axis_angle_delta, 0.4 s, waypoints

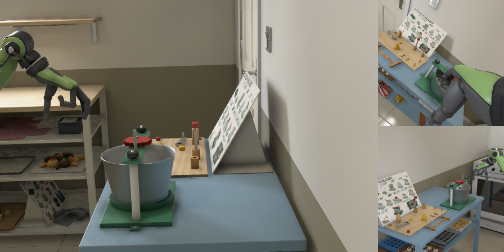R 653 -17 248, 0 0 -100, 92 39 0, 84, tips 15 -3 124, 24 96 125, 6 97 125, -10 41 66. Base. Camera 1412 -1331 571, -29 93 -24, 96 29 -3

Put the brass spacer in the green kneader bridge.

position: 0.3 0.1 -0.2; rotation: 0.33 0.90 0.28 0.3; gripper: 8.4; thumb: 0.0 -0.1 0.0; middle: 0.0 0.0 0.0; ring: -0.1 0.0 0.0
base: 2.7 0.1 4.5
